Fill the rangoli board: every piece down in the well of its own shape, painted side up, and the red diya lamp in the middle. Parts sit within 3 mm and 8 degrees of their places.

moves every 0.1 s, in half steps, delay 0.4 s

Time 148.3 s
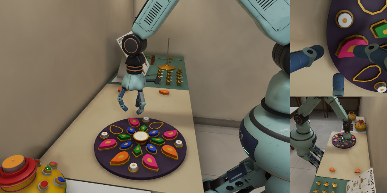C525 R493587430500600500461499408047t500468646i527516647m472516647e546457412

R555500608
R555500610
R555500610502502500500
R555502606
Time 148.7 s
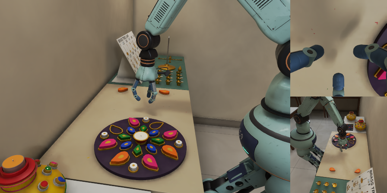C525 R505587454500600499461499408047t500468646i527516647m472516647e551457424

R553506604
R548514595
R539524575
R528532556
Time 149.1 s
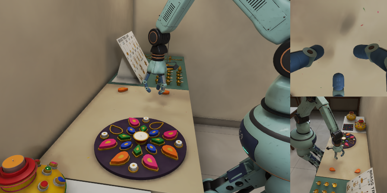C525 R518587478500600500460500408047t500468646i527516647m472516647e556460436

R514530529
R505524510
R502514502
hold
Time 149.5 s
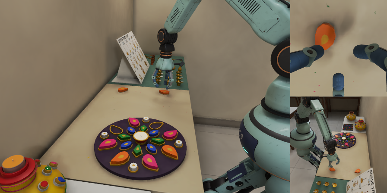C525 R528591497500600500460500408047t500468646i527516647m472516647e559466447

hold
hold
R500510500500498500500
R500520502
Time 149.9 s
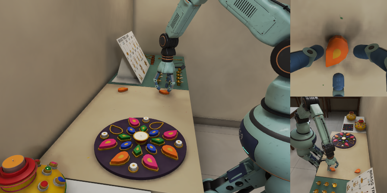C525 R529595500500600500460500408047t500468646i527516647m472516647e559469449

R500522502500498500500
R500518500
R500510500
hold
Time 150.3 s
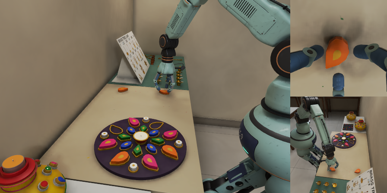C525 R529597500500600500461500408047t500468646i527516647m472516647e558469449

hold
R500502500t500505500i496497500m504498500
hold
R500502500i496497500m504498500
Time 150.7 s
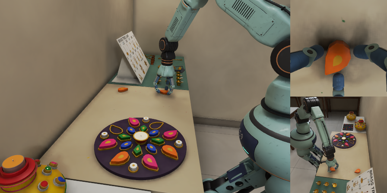C525 R529600500500600500462500408047t500468646i527516647m472516647e558472450

R500502500t500505500i496498500m504498500
Ri496498500m504498500
R500498500t500501500i498499500m501499500
R500490500t500504498i493496497m506496497
R500480498t500508496i488493494m512493494
R497462490500504500500t500511495i486491493m514492493
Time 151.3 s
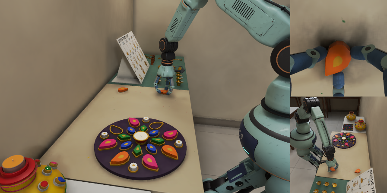C525 R529600500500600500462500408038t500474647i523513647m476514647e557472451

R487450479500506500500i487492494
R471452452500510500500m512493495
R455462425498514500500
R446478406498514500500
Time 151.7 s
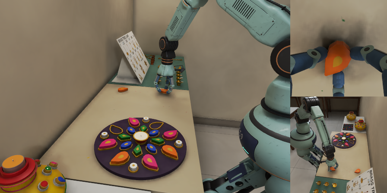C525 R529597500500600500461500408035t500474646i522513646m478513646e558469448

R443490400498514500500
R441498398500514500500
R441500400500514500500
R439500398498514500500
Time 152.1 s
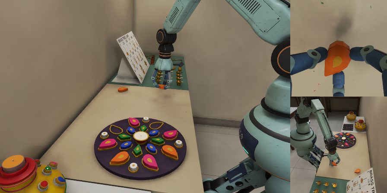C525 R523588490500600500455500411035t500475646i522513646m478513646e558462441

R441500400498514500500
R441500398498516500500
R443500400498514500500i488491494
R441500400500514500500
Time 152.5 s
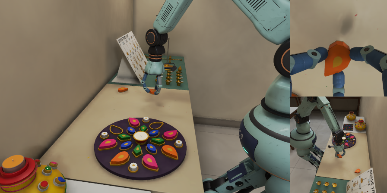C525 R510587467500600501445501416035t500475646i522513646m478513646e552459429

R441500398500514500500
R443500398498514500500
R441500398498514502500
R443504402498514502500
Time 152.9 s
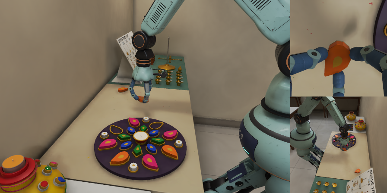C525 R495587442500600500435501424035t500475646i522513646m478513646e545459415

R448510410498514500500
R459518427500514500500
R471524448500514500500
R482526471498512502500
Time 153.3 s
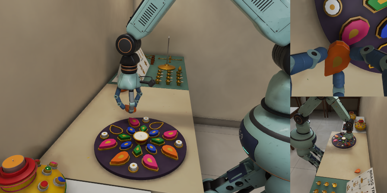C525 R482587420500600500428500431035t500474646i522512646m478513646e539462404

R493522489498508502500
hold
R500502498
R500500500
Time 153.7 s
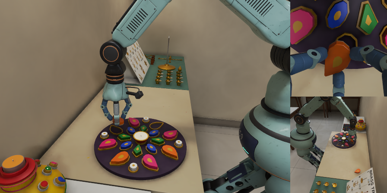C525 R474591406501600501421501438035t500474646i522512646m478513646e535467399

Ri489490494m511492495
hold
R500500500
R500502500
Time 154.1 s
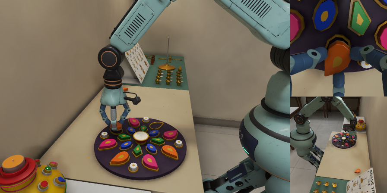C525 R473594405500600500419500441035t500474646i522512646m478513646e534469399

R498508500500498500500
R498512500500496500500
R500512500
R500510500
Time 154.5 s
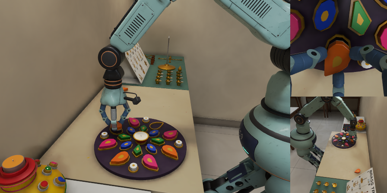C525 R473594405500600500419500441035t500474646i522512646m478512646e533469399

R500510500
R500508500
hold
hold
